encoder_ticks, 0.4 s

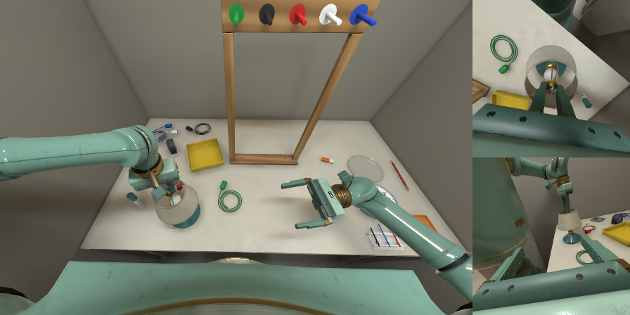R joints 2 50 -25 104 -72 85 -123, 288 -158 220, -16 98 -8, 99 16 -3, 110. L joints 77 57 -93 131 104 -101 127, 328 222 213, -1 0 -100, -37 93 0, 20. Torso joints 420. Base. Camera 115 2 669, 61 1 -80, 2 -100 0
2074,2616,1762,3231,1230,3016,653,110,2921,2702,995,3535,3227,903,3493,20,420,0,0,2048

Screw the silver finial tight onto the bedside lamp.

2074,2616,1762,3231,1230,3016,653,110,2922,2702,995,3537,3228,902,3494,14,420,0,0,2048
